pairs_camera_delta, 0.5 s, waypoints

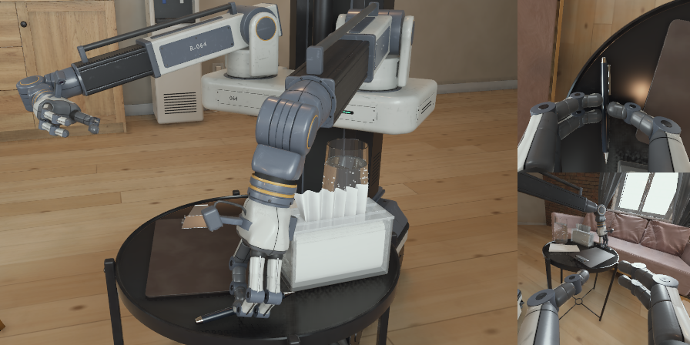R -355 -88 1017, 64 38 -67, -72 0 -69, 41, tips 0 -30 146, 12 28 147, -12 28 147. L -20 178 669, -23 97 12, -34 -20 92, 5, tips 0 13 129, 12 -9 131, -12 -9 130. Camera 925, 0 -93 -36

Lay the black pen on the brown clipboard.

R: position x=+0 y=+0 z=+0 thumb thumb_x=+0 thumb_y=+0 thumb_z=+0 index index_x=+0 index_y=+0 index_z=+0 middle middle_x=+0 middle_y=+0 middle_z=+0 | L: position x=+0 y=-23 z=-9 grip=-5 thumb thumb_x=+0 thumb_y=-3 thumb_z=-2 index index_x=+0 index_y=+3 index_z=-1 middle middle_x=+0 middle_y=+2 middle_z=-1
